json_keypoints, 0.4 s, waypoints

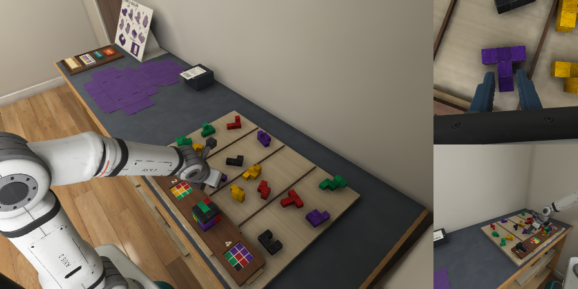R 486 -9 44, 49 8 -87, 17 -98 0, 27. Camera 89 -397 725, 54 49 -69, 62 -78 -6
{"arm": {"points": [426.9, -19.2, 147.8, 481.5, 14.3, 43.6, 489.7, -32.4, 43.7]}}

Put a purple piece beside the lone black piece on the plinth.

{"arm": {"points": [427.0, -19.2, 143.8, 483.0, 5.9, 39.6, 488.3, -24.1, 39.7]}}
